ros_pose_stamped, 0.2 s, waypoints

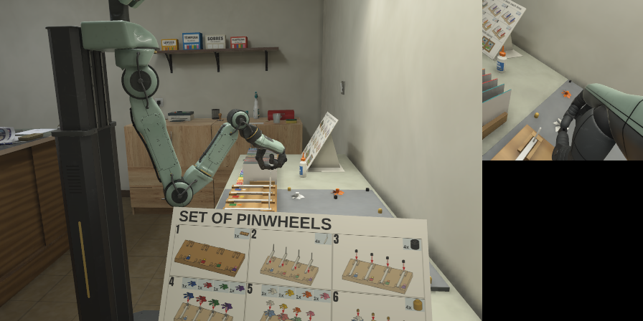R 524 187 124, 4 20 -98, 99 13 6, 1, tips 22 41 128, 25 68 130, 8 54 76, -14 51 68. Base. Camera 476 -1281 498, -5 97 -22, 100 5 -2
pose: {position: {x: 0.5242, y: 0.1870, z: 0.1243}, orientation: {x: -0.655, y: -0.749, z: -0.089, w: 0.052}}
gripper: {position: 0.0008}
thumb: {thumb_x: 0.0217, thumb_y: 0.0408, thumb_z: 0.1277}
index: {index_x: 0.0245, index_y: 0.0678, index_z: 0.1302}
middle: {middle_x: 0.0079, middle_y: 0.0535, middle_z: 0.0764}
ring: {ring_x: -0.0136, ring_y: 0.0507, ring_z: 0.0675}
base: {forward: 0.0000, left: 0.0000, turn_left: 0.000}

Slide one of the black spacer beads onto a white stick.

pose: {position: {x: 0.5209, y: 0.2179, z: 0.1202}, orientation: {x: -0.653, y: -0.750, z: -0.092, w: 0.055}}
gripper: {position: 0.0000}
thumb: {thumb_x: 0.0230, thumb_y: 0.0482, thumb_z: 0.1247}
index: {index_x: 0.0255, index_y: 0.0609, index_z: 0.1269}
middle: {middle_x: 0.0080, middle_y: 0.0536, middle_z: 0.0763}
base: {forward: 0.0002, left: 0.0000, turn_left: 0.000}
